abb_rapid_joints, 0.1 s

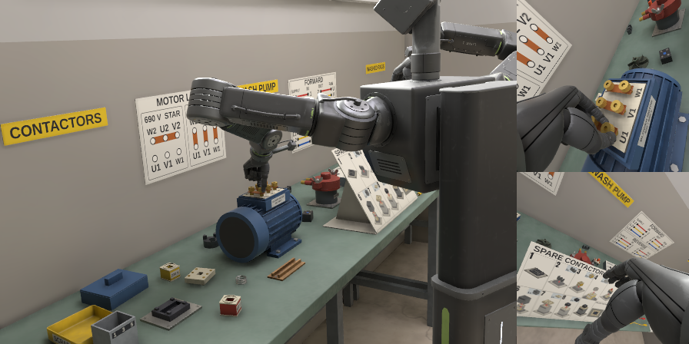R joints 170 73 -134 134 -83 81 -125, 384 -263 432, 0 0 -100, 100 0 0, 81, tips 13 -10 103, 18 89 104, 3 90 105, -11 90 102, -24 88 86. L joints 118 59 -133 127 53 -50 73, 478 212 200, -2 1 -100, -99 16 2, 4, tips 13 -27 104, 13 -52 106, 6 -37 57, -8 -33 51, -18 -33 46. Torso joints 767. Base. Camera -792 933 599, 85 -48 -23, -50 -86 -7
T_ROB_R: MoveAbsJ [170.0,73.1,-133.7,133.7,-83.0,80.7,-124.5], vmax, fine, tool0;
T_ROB_R: g_MoveTo 80.6;
T_ROB_R: Set_thumb [12.6,-10.4,103.3];
T_ROB_R: Set_index [17.7,89.0,104.3];
T_ROB_R: Set_middle [3.3,89.6,105.3];
T_ROB_R: Set_ring [-10.5,89.9,102.2];
T_ROB_R: Set_little [-23.7,87.9,85.8];
T_ROB_L: MoveAbsJ [118.1,58.9,-133.0,126.8,52.7,-50.3,73.3], vmax, fine, tool0;
T_ROB_L: g_MoveTo 4.5;
T_ROB_L: Set_thumb [13.0,-27.4,104.1];
T_ROB_L: Set_index [12.8,-52.1,105.7];
T_ROB_L: Set_middle [5.7,-36.8,56.8];
T_ROB_L: Set_ring [-8.1,-33.3,51.1];
T_ROB_L: Set_little [-17.6,-33.1,46.0];
Set_torso [767.0];
Set_base [0.0,0.0,0.0];

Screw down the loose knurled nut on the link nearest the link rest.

T_ROB_R: MoveAbsJ [170.1,72.9,-133.6,133.6,-82.8,80.8,-124.5], vmax, fine, tool0;
T_ROB_L: MoveAbsJ [116.1,64.7,-130.5,119.0,81.9,-34.3,15.1], vmax, fine, tool0;
T_ROB_L: g_MoveTo 0.0;
T_ROB_L: Set_thumb [14.0,-38.5,100.6];
T_ROB_L: Set_index [14.9,-38.9,101.2];
T_ROB_L: Set_middle [5.7,-36.7,55.0];
T_ROB_L: Set_ring [-8.1,-33.4,50.0];
T_ROB_L: Set_little [-17.3,-33.1,44.3];
Set_torso [766.0];
